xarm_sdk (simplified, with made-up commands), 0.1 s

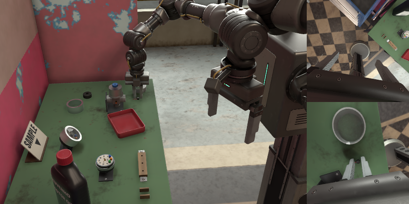R 416 -529 18, -1 0 -100, -97 23 1, 20. L 330 280 418, 0 0 -100, 34 -94 0, 110. Base. Camera 618 833 862, -17 -82 -54, -98 21 -1
right.set_servo_cartesian([416.2, -529.3, 18.1, 179.7, -0.2, -103.6])
right.set_gripper_position(155)
left.set_servo_cartesian([330.4, 280.0, 418.0, 179.8, 0.2, 19.9])
left.set_gripper_position(850)
base.move(0.0, 0.0, 0.0)

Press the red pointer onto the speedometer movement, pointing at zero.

right.set_servo_cartesian([416.8, -529.2, 16.6, 179.8, -0.2, -103.6])
left.set_servo_cartesian([330.5, 280.3, 418.0, 179.8, 0.2, 20.0])
base.move(-0.1, 0.0, 0.0)
